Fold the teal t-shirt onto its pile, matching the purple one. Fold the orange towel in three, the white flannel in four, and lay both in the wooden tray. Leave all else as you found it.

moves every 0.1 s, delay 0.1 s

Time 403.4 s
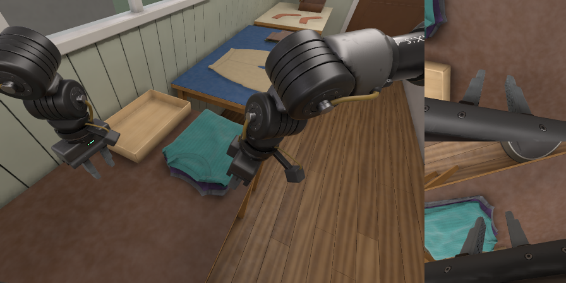C546 R515605318482598510452500412034e587524313 L429610327500600500452500412034e375523307 E509546

B445500500
B441500500
B435500500
B432500501
B432500501
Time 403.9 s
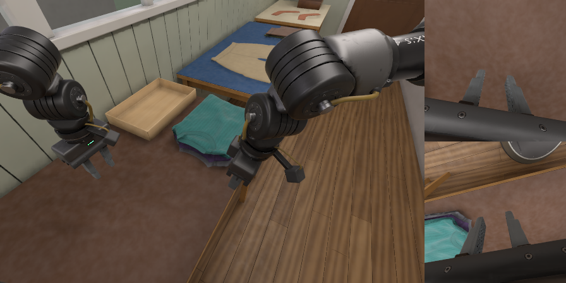C546 R515605318482598510452500412034e587524313 L429610327500600500452500412034e375523307 E509546

B432500500
B432500500
B435500500
B438500500
B443500500
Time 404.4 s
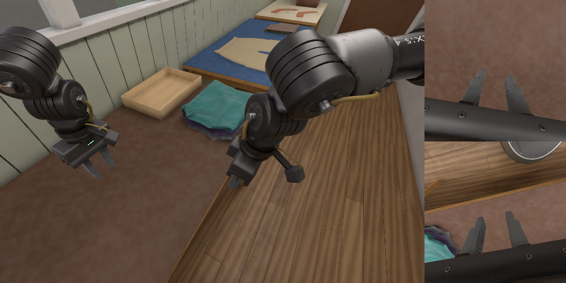C546 R515605318482598510452500412034e587524314 L429610328500600500452500412034e375523308 E509546

B449500500
B457500500
B464500500
B472500501
B481500501
